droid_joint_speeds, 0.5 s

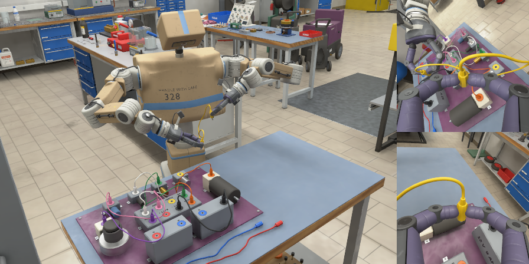R joints 78 31 -63 82 -52 16 142, 519 -32 263, 20 87 -45, 97 -12 20, 6, tips 0 -13 130, 0 10 130. L joints 89 44 -66 120 -52 9 154, 383 38 315, 16 -83 -53, -89 11 -44, 7, tips 0 13 130, 0 -11 130. Torso joints 494. Base. Camera 1678 -338 906, -87 22 -44, 26 96 -4

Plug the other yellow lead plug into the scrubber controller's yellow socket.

[0.03, 0.10, -0.06, -0.34, -0.14, 0.33, -0.20, 1.00, 0.000, 0.000, 0.000, 0.000, 0.000, 0.000, -0.43, -0.40, -0.17, 0.01, 0.28, -0.71, 0.00, 1.00, 0.000, -0.008, -0.006, 0.000, 0.010, -0.010, 0.000, 0.000, 0.001, -0.001]
